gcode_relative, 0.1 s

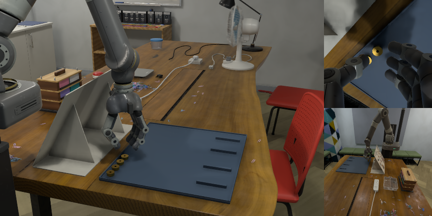R 249 -321 75, 0 0 -100, 70 -71 0, 31, tips 0 -28 176, 30 26 178, 0 26 178, -30 26 178. Base. Camera -765 -788 609, 89 30 -35, 32 -95 0

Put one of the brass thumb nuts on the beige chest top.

G91 G1 X-0.7 Y0.8 Z-5.3 A-0.4 B-0.1 C1.0 S31.1
